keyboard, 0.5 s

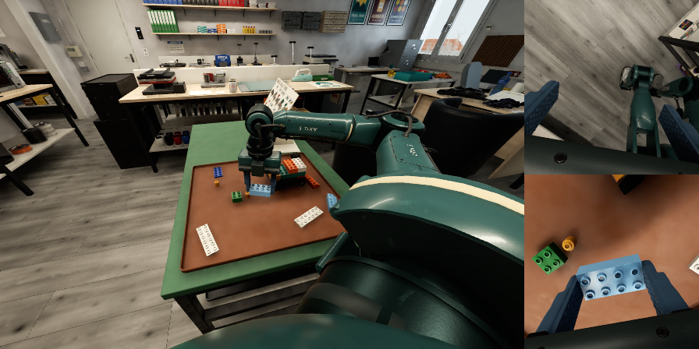R -5 356 402, 0 100 -1, 99 0 -16, 62. L -407 275 -142, 0 100 1, 71 0 70, 110. Base. Head -44 37. Camera 1298, 0 60 80, 100 0 0

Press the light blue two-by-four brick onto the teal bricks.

R> d43 r26 w69 i1 e37 x10
